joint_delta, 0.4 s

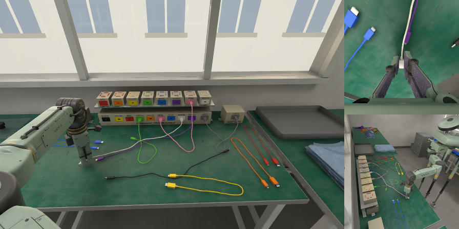R joints -84 101 98 68 -100 -89 -128, 615 500 37, -6 4 -100, -57 -82 0, 12. Torso joints 595. Base. Camera 243 22 566, 82 21 -54, 25 -97 0

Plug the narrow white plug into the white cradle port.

R490549455629468476501488 T501 B500500500
